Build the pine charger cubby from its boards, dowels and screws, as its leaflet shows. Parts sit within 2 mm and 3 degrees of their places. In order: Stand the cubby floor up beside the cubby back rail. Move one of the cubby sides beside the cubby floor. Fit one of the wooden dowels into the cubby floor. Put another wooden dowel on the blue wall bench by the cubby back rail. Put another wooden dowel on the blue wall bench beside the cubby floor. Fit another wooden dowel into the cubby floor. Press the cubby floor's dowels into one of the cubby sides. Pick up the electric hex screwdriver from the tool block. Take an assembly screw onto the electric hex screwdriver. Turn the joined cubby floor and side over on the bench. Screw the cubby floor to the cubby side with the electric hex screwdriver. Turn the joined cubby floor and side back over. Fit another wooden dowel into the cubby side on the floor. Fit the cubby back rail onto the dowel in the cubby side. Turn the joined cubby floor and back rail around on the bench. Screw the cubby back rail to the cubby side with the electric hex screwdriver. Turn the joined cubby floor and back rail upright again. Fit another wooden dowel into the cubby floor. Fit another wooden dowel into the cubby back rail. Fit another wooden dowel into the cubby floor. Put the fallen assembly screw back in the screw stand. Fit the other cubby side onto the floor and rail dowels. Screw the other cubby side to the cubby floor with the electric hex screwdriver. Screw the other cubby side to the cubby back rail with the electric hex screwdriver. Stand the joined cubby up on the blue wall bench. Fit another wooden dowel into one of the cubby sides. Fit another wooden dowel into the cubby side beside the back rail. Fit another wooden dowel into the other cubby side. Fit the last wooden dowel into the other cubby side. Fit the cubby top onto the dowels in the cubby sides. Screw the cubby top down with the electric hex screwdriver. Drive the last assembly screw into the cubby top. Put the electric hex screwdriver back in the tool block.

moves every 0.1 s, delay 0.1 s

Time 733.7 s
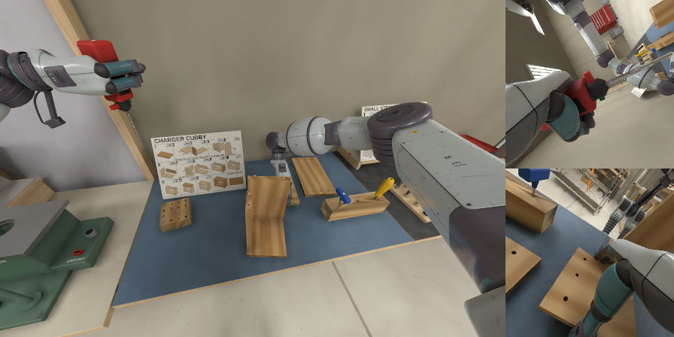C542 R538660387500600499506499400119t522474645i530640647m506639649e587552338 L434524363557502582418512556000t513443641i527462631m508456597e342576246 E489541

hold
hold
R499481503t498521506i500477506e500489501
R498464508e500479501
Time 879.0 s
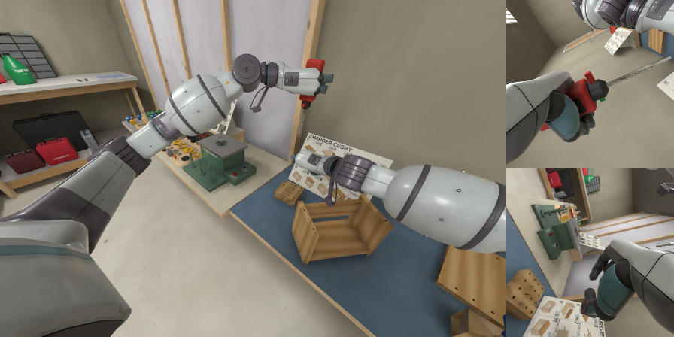C537 R556604390524569569424469558009t524537633i526577636m509555593e635560251 L557527398580510559440511579000t513444640i527462631m508456597e403570353 E533536

R501532515488514506500t500499500i500500499m499500500
R501532514487514505500t500503501i500501501
R501532514487514505500t500504500
R501531515488514505500t500501500i500500501e478507524
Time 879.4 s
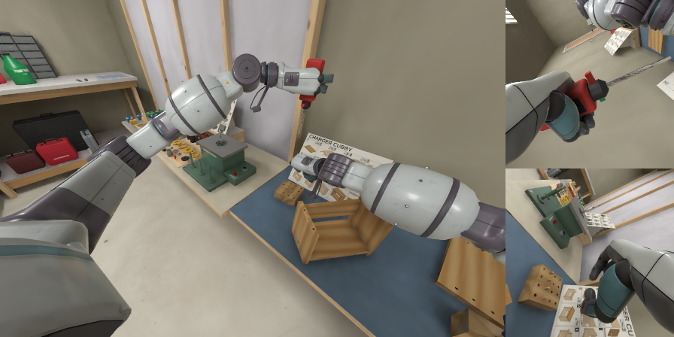C537 R557618396529582550440475576009t524536633i527576635m508555593e628564260 L557527398580510559440511579000t513444640i527462631m508456597e403570353 E533536

R501532515488515505500t500504498i500496498m501500498e477508523
R502532515488515505500t500501500i499500500m501500500e475508523
R502532515488514506500t500502500i500501500e474510523
R502532515488514506500t500501501m500500501e473510522
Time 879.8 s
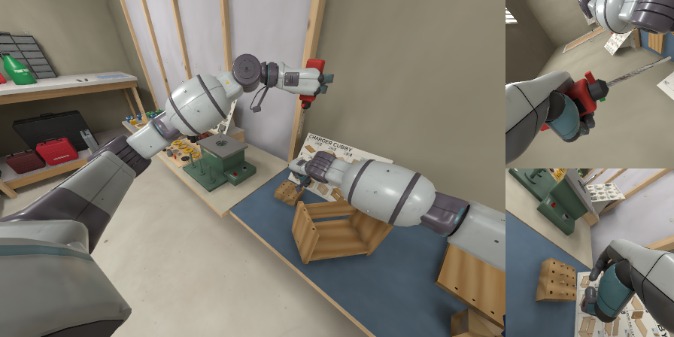C537 R558632401530591528459486590006t524539633i527575635m509555592e619568269 L557527398580510560440511579000t513444640i527462631m508456597e403570353 E533536

R502534515488514505500e471512522
R502533515489513505500e471512521
R501533510493509503500e477514514
R501529505497505501500e486514506
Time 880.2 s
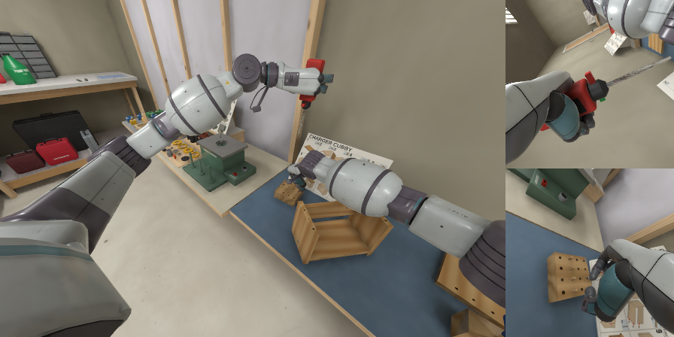C537 R559646406526596507478499598006t524539633i527577635m509555593e607572278 L557527398580511560440512579000t513444640i527462631m508456597e403569353 E533536

R501517501
R500507499
hold
hold
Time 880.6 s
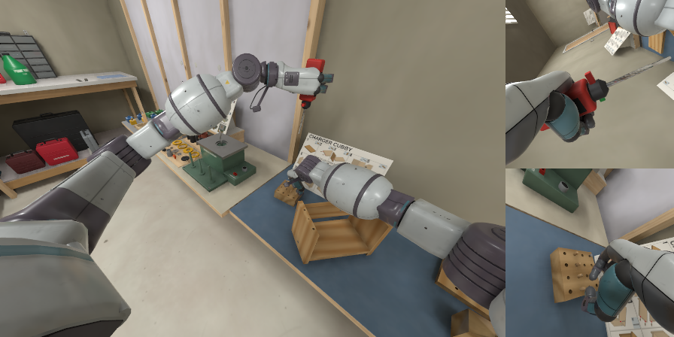C537 R559652406526596505480500598006t524539633i527577635m509555593e603576280 L557527398580510559440511579000t513444640i527462631m508456597e403570353 E533536

hold
hold
hold
R500500501
hold
